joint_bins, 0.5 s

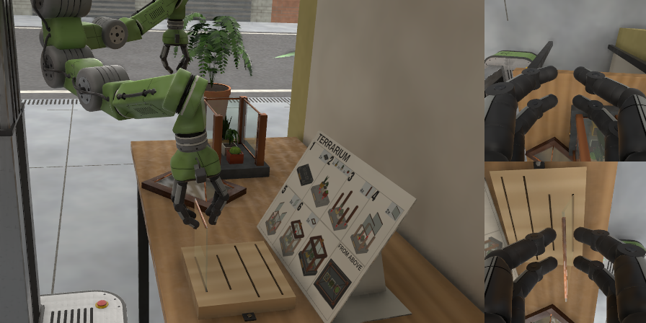R joints 62 7 65 35 142 129 -106, 353 -634 178, 15 0 -99, -99 -1 -15, 18, tips 19 -17 147, 18 17 147, -18 17 147, -18 -17 146. L joints 34 -11 92 35 113 156 -99, 438 438 251, 0 0 -100, 100 4 0, 16, tips 18 16 146, 18 -16 146, -18 -16 147, -18 17 147. Torso joints 773. Base. Camera 166 -1593 672, 25 90 -36, 97 -24 6

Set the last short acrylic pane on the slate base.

129 127 125 130 132 124 130 29 128 131 128 128 126 128 128 125 128 128 130 128 128 128 128 128 128 128 128 33 128 128 128 128 128 128 128 128 128 128 128 128 128 128 128 128
